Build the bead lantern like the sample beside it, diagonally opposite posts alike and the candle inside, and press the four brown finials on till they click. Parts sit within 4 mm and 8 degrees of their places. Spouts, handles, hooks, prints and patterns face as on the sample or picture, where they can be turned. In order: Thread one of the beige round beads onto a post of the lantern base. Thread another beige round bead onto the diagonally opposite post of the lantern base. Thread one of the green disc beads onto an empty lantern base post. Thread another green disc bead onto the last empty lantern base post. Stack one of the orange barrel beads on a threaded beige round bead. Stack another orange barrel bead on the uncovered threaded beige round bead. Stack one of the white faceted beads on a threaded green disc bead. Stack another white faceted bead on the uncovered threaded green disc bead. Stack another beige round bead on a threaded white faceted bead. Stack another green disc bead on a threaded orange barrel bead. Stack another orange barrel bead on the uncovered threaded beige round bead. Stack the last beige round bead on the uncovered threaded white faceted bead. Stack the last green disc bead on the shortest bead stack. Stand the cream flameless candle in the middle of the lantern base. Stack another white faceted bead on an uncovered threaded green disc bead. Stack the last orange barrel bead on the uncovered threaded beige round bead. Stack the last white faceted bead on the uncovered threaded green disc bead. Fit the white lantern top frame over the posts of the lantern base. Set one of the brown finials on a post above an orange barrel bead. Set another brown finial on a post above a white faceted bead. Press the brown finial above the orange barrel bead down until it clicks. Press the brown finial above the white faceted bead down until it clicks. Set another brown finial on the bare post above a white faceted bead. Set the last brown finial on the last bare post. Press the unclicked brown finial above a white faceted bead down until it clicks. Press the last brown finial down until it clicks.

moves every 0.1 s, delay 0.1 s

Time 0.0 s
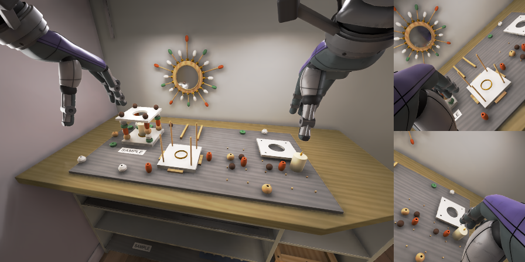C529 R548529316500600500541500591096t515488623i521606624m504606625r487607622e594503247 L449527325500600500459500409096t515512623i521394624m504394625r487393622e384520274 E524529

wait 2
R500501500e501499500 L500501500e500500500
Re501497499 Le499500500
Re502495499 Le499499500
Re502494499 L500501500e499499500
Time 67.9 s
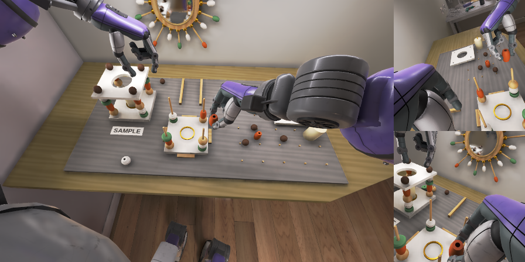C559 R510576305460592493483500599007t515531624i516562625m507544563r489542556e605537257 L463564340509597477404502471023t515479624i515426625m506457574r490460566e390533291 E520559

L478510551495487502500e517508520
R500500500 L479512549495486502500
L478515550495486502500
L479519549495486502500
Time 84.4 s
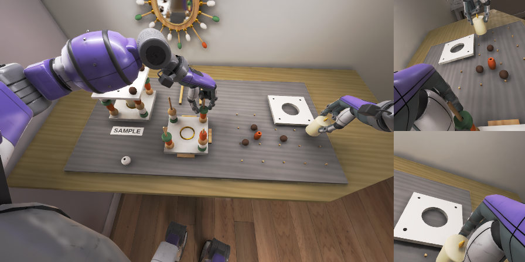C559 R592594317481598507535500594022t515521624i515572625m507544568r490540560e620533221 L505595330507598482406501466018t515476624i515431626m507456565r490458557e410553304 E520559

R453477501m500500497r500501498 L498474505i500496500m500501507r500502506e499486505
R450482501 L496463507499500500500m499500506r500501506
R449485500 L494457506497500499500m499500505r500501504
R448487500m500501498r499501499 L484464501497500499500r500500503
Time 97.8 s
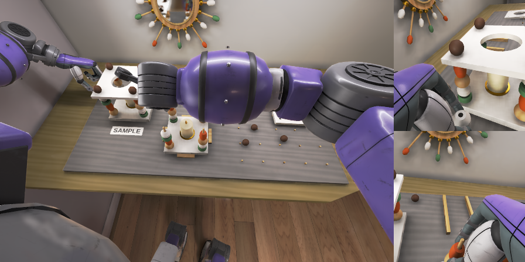C559 R480591331471595513550503586013t515527624i515564626m507545563r490543556e554541287 L409597359526591469423500436011t515471624i515435625m507456568r490460560e392541291 E520559

R509476497499502500500t500488500i500513500m500500504r500499505 L502448499
R519470497498505499500t500487500i500514500m500497506r500499505 L509451497m500500497r500499498
R530469499498509498500t500492500m500498508r500499505 L516456496
R541475501497513498500m499499507r500499505e522479498 L525461494
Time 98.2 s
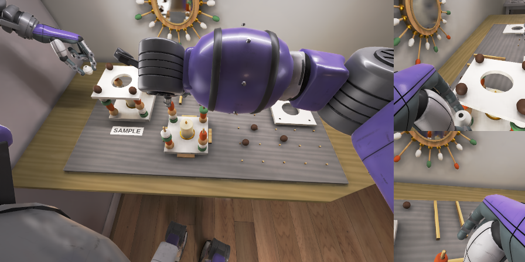C559 R488579330474596513556504582031t515514625i515579626m507542569r490542561e560534287 L413575358526591469423500436011t515472624i516436625m507456565r490459558e388533288 E520559

R546486503496516498500r500499504e523479496 L533471491m500499498r500499499
R550496506495518497500r500499503e523484494 L542480489
R550503508495518496500m500501501e520485494 L547488488
R551509509495518496500e521490493 L550496487i501512496r499499499
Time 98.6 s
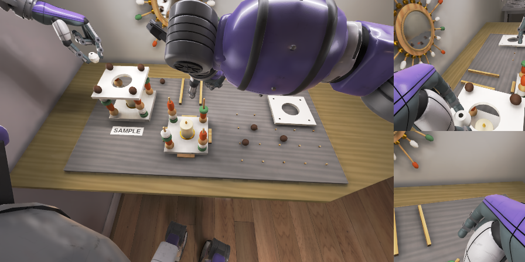C559 R509577332481597513575507565033t515513625i515580626m506543574r490540566e570527285 L430566354525591469423499436011t515472624i516436625m507455563r490458557e385529284 E520559

R550512509496517497500 L550501487
R550515509496517497500 L551505487
R550517509495518497500 L551507487
R550518510495518496500e512500494 L550509487
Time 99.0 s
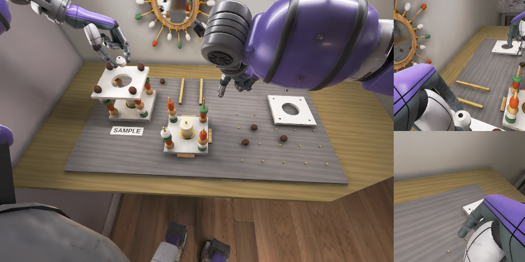C559 R530582336488599510590507543033t515513625i515580626m506544574r490540566e578528282 L451568348526591468423499436011t515472624i515436625m507455563r489457556e385530284 E520559

R548518510496517496500e508495496 L549509487
R549517510496518496500 L551509486
R549517510496518497500 L551509487
R548519509496517497500 L550509488e516515518
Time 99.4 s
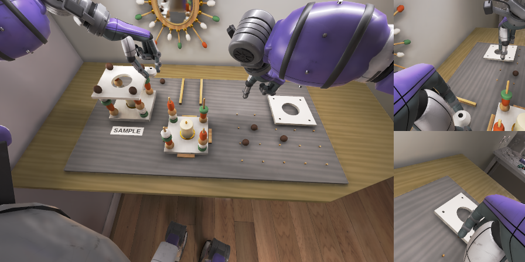C559 R551590340495600506598504518033t515513625i515580626m506544574r490540566e581528280 L473572342526591468423500436011t515472624i515436625m507455563r489457556e390536290 E520559

R548520510496517497500 L550509487e518514519
R546522509496515497500 L549508487
R543523509497512497500 L547508488
R531524506499507498500 L538507490
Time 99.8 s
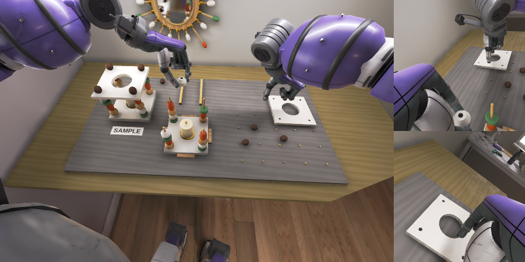C559 R571600343499600500600501496033t515513625i515580626m506544574r490540566e580533280 L494575337526591468423500436011t515472624i515436625m507455563r489457556e399543299 E520559

R518521503 L527505493
R507512501 L514503496
hold
hold
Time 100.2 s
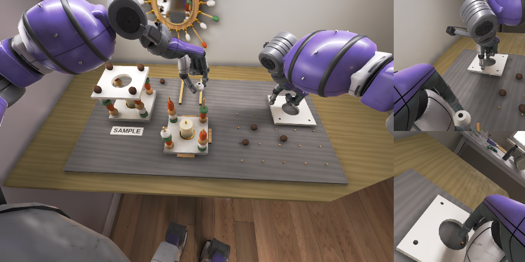C559 R576605344500600501600500494033t515513625i515580626m506544574r490540566e580536279 L501577335526591469423500436011t515472624i515436625m507455563r489457556e404546302 E520559

hold
R499509501 L504502494
R499517501500500499500 L509503489
R499520501 L510505489
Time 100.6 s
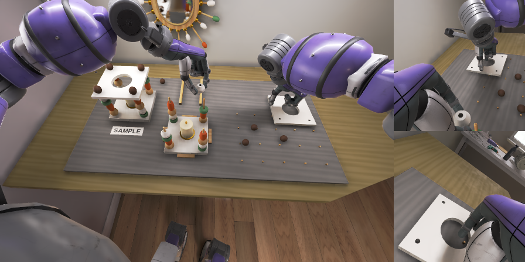C559 R576609345501600501600499494033t515513625i515580626m506544574r490540566e579538280 L503577333526591468423500436011t515472624i515436625m507455563r489457556e404546302 E520559

R499518502t500503500i500497500 L507505492
R499513501t500505500i500495500 L503505495500500499500
R500507501t500505500i500495500 L501504498
R500504500t500505500i500494500 L500506500
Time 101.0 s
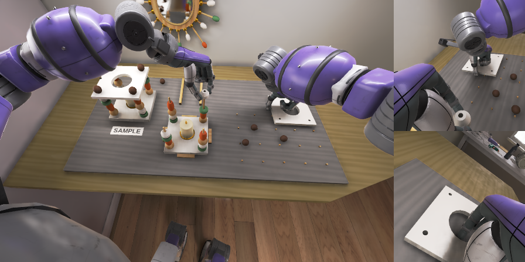C559 R576614345501600501600499494027t515517625i515576626m506544574r490540566e576541280 L505579330527591469423501436011t515472624i515436625m507455563r489457556e404548302 E520559

R500502500t500504500i500493500 L500508500
Rt500504500i500493500 L500511500
Rt500505500i500492500 L500514500
Rt500505499i500492499 L500519501
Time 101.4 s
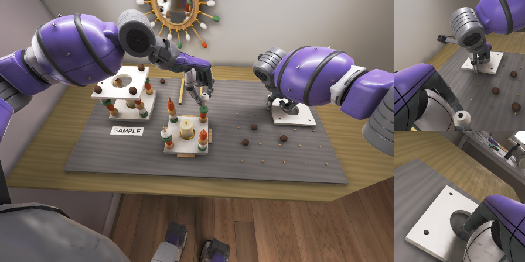C559 R576614345501600501600499494023t515520625i515572626m506544574r490540566e576541280 L505584330527591469423500436011t515472624i515436625m507455563r489457556e404549301 E520559

Rt500502500i501494499 L500522500t501490498i502509498
Rt500507499i501490498m500500499r500500499 L500517500t500497499i500503499
Rt501512497i502484496m500500497r500500497 L500510500t500501500i500499500
Rt501516496i502482495 L500504500t500501500i500499500
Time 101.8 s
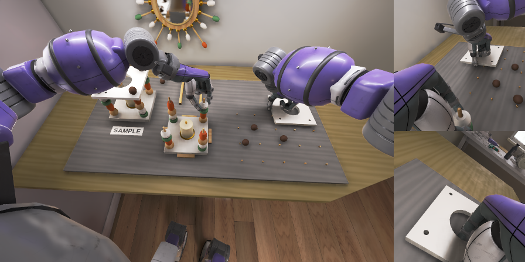C559 R576614345501600501600499494021t515521625i515570626m506544573r490540565e576541280 L505591330527591469423500436013t515473624i515434625m507455563r489457556e404552300 E520559

Rm500500497r500500497 Lt500502500i500498500
R499499500m500500497r500500497 L499498501t500502500i500498500
R499498500m500500497 L498495503t500505500i500495500m500500502r500501502
R500494500m500500497r500500497 L493489509m500501506r500501505
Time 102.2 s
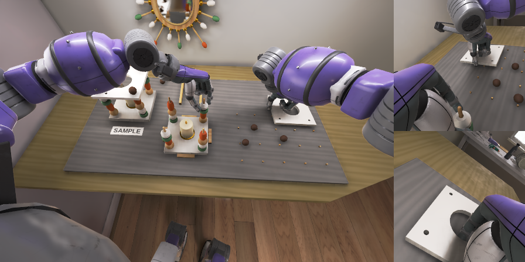C559 R576614345501600501600499494021t515521624i515569626m506544569r490540561e576541280 L504590331527591469423500436017t515475624i515432625m507455563r489457556e404551300 E520559

R500490499 L487484516501501501500i500496500
R493482496500499500500m500500497r500501497 L479481526502504502500t500502500m500500506r501501506
R485475492500496500500 L472483534503506502500m499500506r501501505
R477473487500491500500m500500497r500501498 L469489539505507502500r501501505
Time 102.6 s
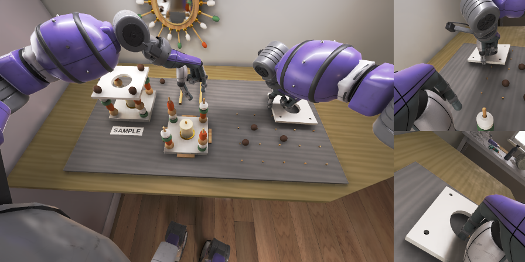C559 R573607343501600501600499496021t515521624i514569626m506544566r490541558e579537280 L496583341523592470420501440022t515479624i515428625m507456571r490459563e403547301 E520559

R470474483500485500500 L469497541505508503500m500500502
R469478482500482500500m500501498r500501499 L470505540505508503500m500500501e508497508
R470481483500481501500 L470511540505507503500m500500501
R471483484500481501500 L471515540505507503500
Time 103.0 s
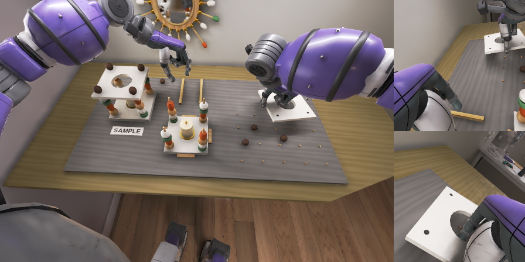C559 R560598336500600502598500521021t515521624i514569626m506545563r490542556e585530277 L482585359517595474414501449022t515479624i515427625m506457573r490460566e406546304 E520559

R471483484500481501500 L471518540506508503500
R470483484500481501500 L471521539506508504500
R471484484500482501500 L473522537506508504500
R473485485500483500500 L475523534505507503500
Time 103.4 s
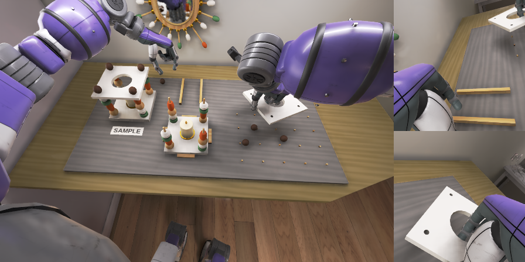C559 R547590329498600502588501547021t515521624i514569626m506545563r490542556e587526276 L470593376510597480408501460022t515479624i515427625m506457574r490460566e416548310 E520559

R474486485500483500500 L477524532504506503500
R473486485500482501500 L482524524504504503500
R473486485500482501500 L489523514
R471484484500482501500 L494517507
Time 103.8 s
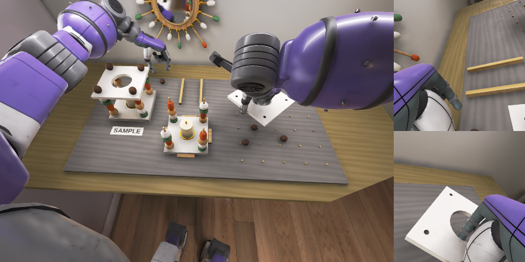C559 R535584323497600502573501569021t515521624i514569626m506545563r490542556e587521276 L462603386507598483406501466022t515479624i515427625m506457574r490460566e431546317 E520559

R470484483500481501500
R470484483501481501500
R470484484501481501500 L499500500
R469484484500481501500
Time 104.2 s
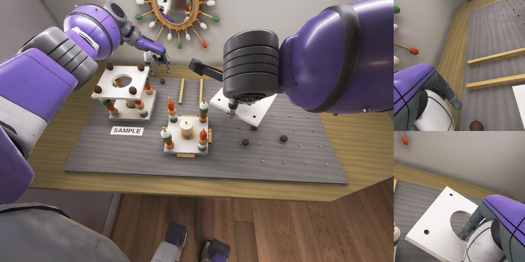C559 R522578316495600502550501586021t515521624i514569626m506545563r490542556e585517277 L462605387506599484406500466022t515479624i515427625m506457574r490460566e433546317 E520559

R469486484500481500500t500516497i503483496m500500499r500501499
R469488485500481500500
R468489485501481501500
R464493486501482501500
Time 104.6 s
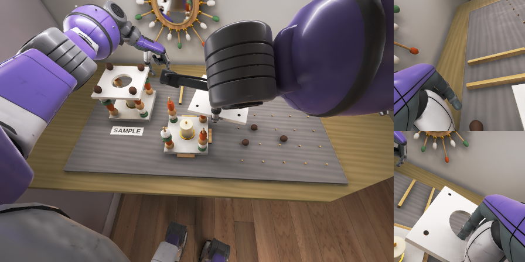C559 R507572308494600501521500598021t515521624i515569626m506545562r490543555e581514279 L462605387506599484406500465022t515479624i515427625m506457574r490460566e433546317 E520559

R458497487500483501500
R459503491500487501500
R468509495500493501500
R481509498
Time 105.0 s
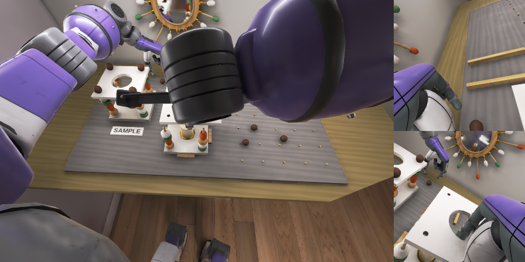C559 R493573305493600500505500600021t514521624i515569626m506545562r490543555e570515285 L462605387506599484406500465022t515479624i515427625m506457574r490460566e433546317 E520559

R492504500500499500500
hold
L500500500
hold
hold
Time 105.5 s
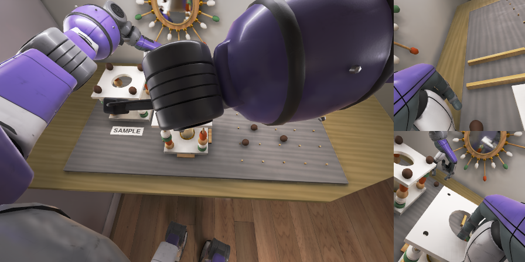C559 R491574305493600500505500600021t514521624i515569626m506545562r490543555e568515285 L462605387506599484406500466022t515479624i515427625m506457574r490460566e433546317 E520559

R501504500501501501500 L500505499
R501510500502501501500 L501513497
R500513500503502500500 L502518495
R499512500503502500500t502516497 L502518495
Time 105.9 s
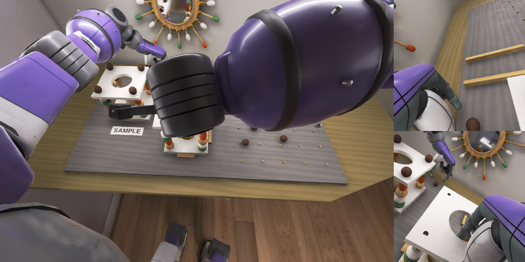C559 R491578305493600502506498600021t514521624i515569626m506545562r490543555e567518286 L462609385506599484406500466022t515479624i515427625m506457574r490460566e433549317 E520559

R499510499 L500515496t500495500i500504500
R500508499 L501510497500501500500
R500505500 L501505498i500505500
R500505501 Lt500496500i500505500
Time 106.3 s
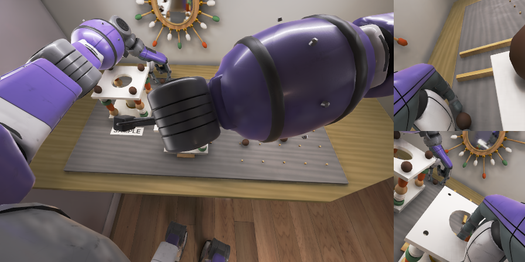C559 R491582305492600504507497600021t515521624i515569626m506545562r490543555e566520286 L462614384506599484406500466016t515474624i515431625m506457574r490460566e434551316 E520559

R500506500 Lt500497500i500505500
R500506500 Lt500497500i500505500
R500507500 Lt500496500i500505500
R500509500t502515497i502484496 Li500505500
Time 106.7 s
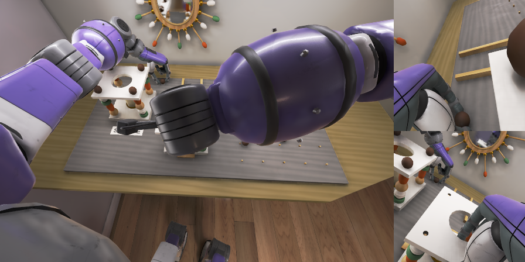C559 R491584305492600504507497600021t515521624i515569626m506545562r490543555e566522286 L462614384506599484406500466010t515471624i515436626m506457574r490460566e434551316 E520559

R500509500t501507499i501492498 Lt500499500i500502500
R500506500t500499500i500501500 Lt500494498i501507498m500500499r500500499
R500502500 Lt501489497i502512496m500500497r500500497
Rt500499500i500502500 Lt501486496i502514495
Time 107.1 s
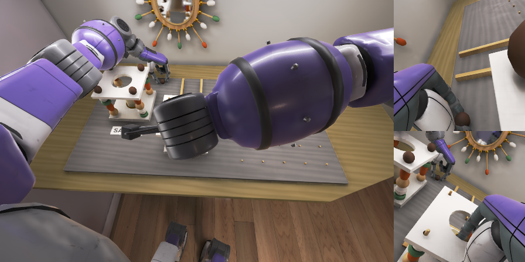C559 R491587305492600504507497600024t515519624i515571626m506545562r490543555e566523286 L462614384506599484406500466009t515471624i516438625m506457573r491460565e434551316 E520559

Rt500498500i500502500 L500499500t501485496i502514496m500500497r500500497
Rt500497500i500503500 L500496500i502513496m500500497r500500497
R500499500t500493500i500508500m500499505r500498504 L500488500m500500497
R501496500t500499500i500503499m500499509r500497509 L500478500m500500497r500500497
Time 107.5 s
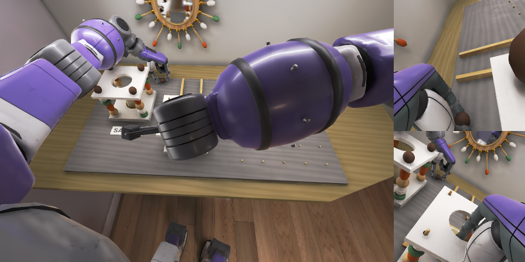C559 R491587305492600504507497600029t515516624i515575626m506544563r490543556e566523286 L463612384506599484406500466008t515470624i516438625m506456569r491459561e432550316 E520559

R506492500t500504500i500495499m500499511r500497510 L500466499
R515487499t501510499i501488498m500500506r500499506 L500456498m500500497r499500497e475485496
R526485500500501501500t500503500i500498500m500500504r500500503 L502452493
R537487503500502501500t500502500i500499500 L504452487
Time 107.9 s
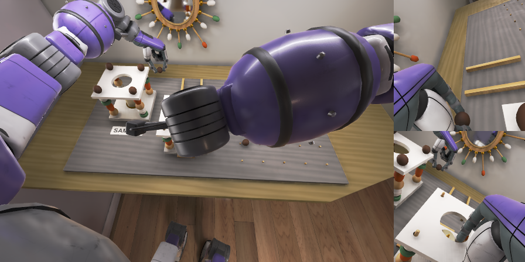C559 R497582305492600504508497600020t516521624i516569625m506543573r490540565e573520284 L463594383506599484406500466008t515470624i516438625m506456566r490459558e422545314 E520559

R543493506500502502500t500506499i500496499m500500499r500500499 L507457479t502485496m500500497r500499498
R546501509499502502500t500501500i500501500m500500501r500500501 L509464471
R547509513499502502500t500503500i500497500m500501500r500500499 L511473463
R545515514500502502500t499498501i499504501m500500501r500500501 L512482457m500499499r500498499
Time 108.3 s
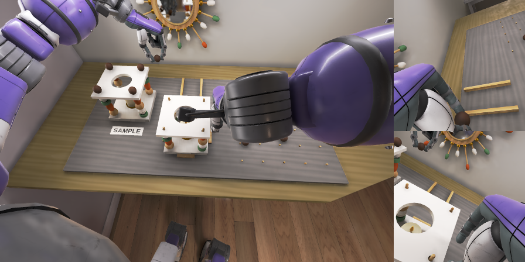C559 R516582308489599503511498599018t515523624i516570625m506543574r490540566e592519272 L466579371505599484406500466008t515470624i516438625m506456563r490459556e409542308 E520559

R544519516500503502500 L514490453499500499500
R544523517499503502500 L515495451
R541524517499502502500t500499500i500501500 L515499452e476491480
R540527517500502503500 L515500452
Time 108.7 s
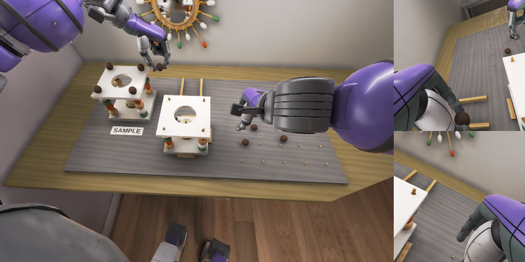C559 R534591315486599503514499599020t515522625i515572625m506543574r490540566e605524260 L472576351505599484406500466008t515470624i516438625m506455563r490457555e398540298 E520559

R539527517500502502500e515510479 L514502459
R539528517500503502500e511509483 L511504469
R533524515 L506503482
R524518511 L502502493
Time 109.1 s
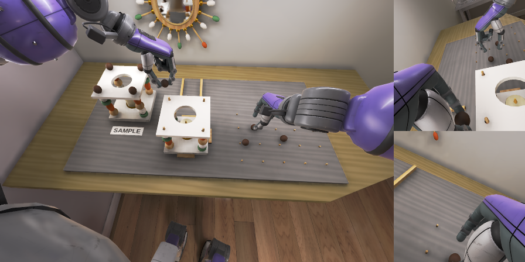C559 R550602322483599503517500598021t515522625i515572625m506543574r490540566e610529252 L477577337506599484406500466008t515470624i516438625m506455563r490457555e393537294 E520559

R513509507
R506504503
hold
hold
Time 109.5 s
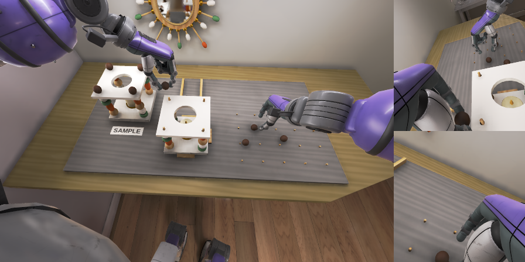C559 R554605324483599503517500598021t515522625i515572625m506543574r490540566e610530251 L477577337506598484406500466008t515470624i516438625m506455563r490457555e393537293 E520559

L501501499
L503502494t502487496i501512496
L504503488t502489497i501510497
L504504487
L504506489t502490497i502509497
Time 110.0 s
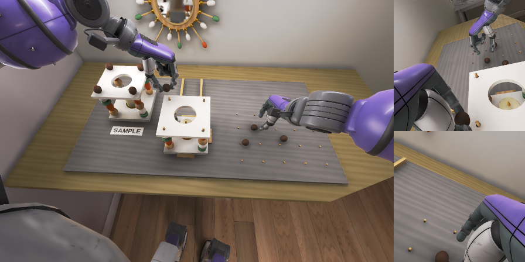C559 R553605324483599503518500598021t515522625i515572625m506543574r490540566e610530251 L478578334506598484406500466008t516470624i515438625m506455563r490457555e392537292 E520559

L503506494i501509497
L501505498t501491498
L500505500
L500506500t500493498i501507498
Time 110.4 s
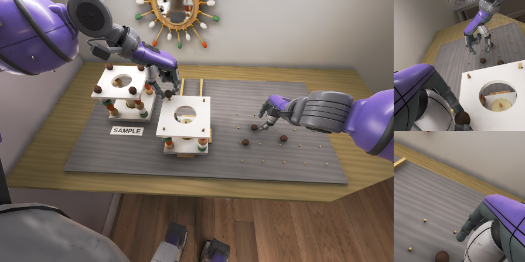C559 R553605324483599503518500598021t515522625i515572625m506543574r490540566e610530251 L479580331506598484406500466009t516470624i515438625m506455563r490457555e391537292 E520559

L500506500t500497499i500502499
R500502500 L500506500t500500499i500499500
R498508500 L500504500t500501500i500499500
R495515501 L500501500t500502500i500498500
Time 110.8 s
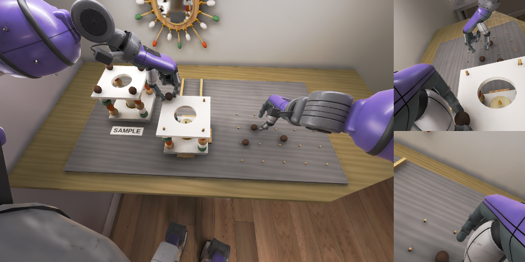C559 R553605324483599503518500598021t515522625i515572625m506543574r490540566e610531252 L479583331506598484406500466011t516471624i515436625m506455563r490457555e391538292 E520559

R494518501 L500496501i500498500
R495518501500500501500t500504500i500498500 L500492501t499500500i500503500m500501512r500503511
R497513500t500506500i500495500 L501489501t499500500
R498508500 L501488500i500505500
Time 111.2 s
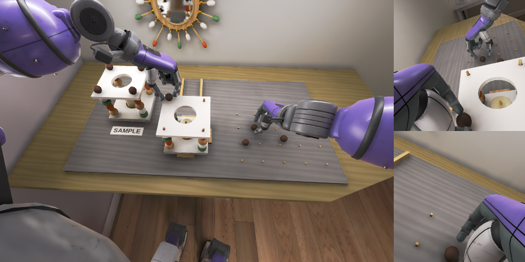C559 R551613324482598503517500598019t515523625i515571625m506543574r490540566e608535253 L479581332506598484406500466011t516472624i515436625m507457568r490459561e392538292 E520559

Rt500505500i500495500 L501492500i501505500
Rt500505500i500495500 L500497500i501505500
Rt500505500i500495500 Li501505500
Rt500505500i500495500 L500499500i500505500
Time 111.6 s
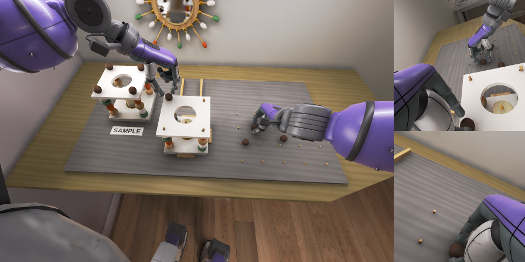C559 R551614324482598503517500598010t515529625i515565626m506543574r490540566e608536254 L479578332506598484406500466008t515472624i516442626m506456574r490460566e392537292 E520559

Rt500503499i500497499 Li500505500
Rt501507498i501493498m500500497r500500497 L500500500i501505500
Rt501508497i502491497 Lt500496500i501503499m500500499
Rt501510497i502490497m500500497r500500497 L500501500t500491498i501507497m500500497r500500498
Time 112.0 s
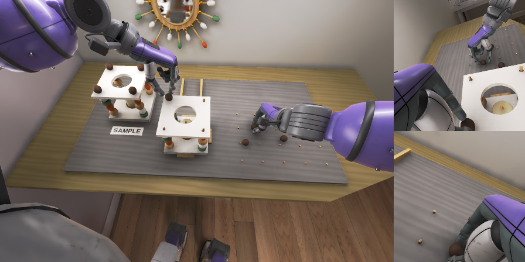C559 R551614324482598503517500598008t515530625i515564625m506543573r490540565e608536253 L479578332506598484406500466006t515472624i517447626m506456574r490460566e392537292 E520559

Ri501491498m500500497r500500497 L500502500t500495500i500502499m499500500r501500500
Rm500500497r500500497 L500504500t500496501m500500501
Rm500500497 L500507500t500498501r500500501
Rm500500497r500501497 L500509499t500495500
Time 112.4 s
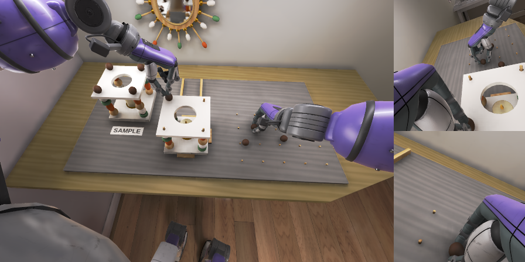C559 R551614324482598503517500598008t515531624i515564626m507544569r490540561e608536254 L479578332506598484406501466000t515467625i518455624m506456574r491460566e392538292 E520559

L499513499t500493500
Rm500500497r500501497 L499515499t500496499i499498501
L499515498t501493498i501503499m500500499r500500499
Rm500500497r500501498 Lt501491496i501507497m500500497r500500497
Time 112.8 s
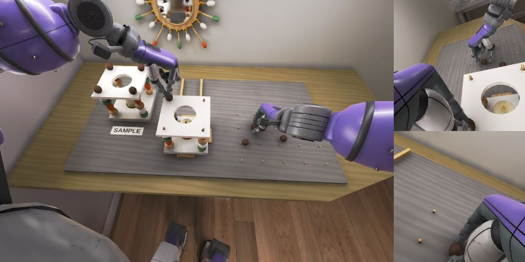C559 R551614324482598503517500598008t515531624i515564626m507544566r490541558e608536254 L480579332507599485406502466000t515466625i517453624m506456574r490460566e392538293 E520559

L498513498t501490497
Lm500500497r500500497
Rm500501499r500501499 Lm500500497r500500497
hold
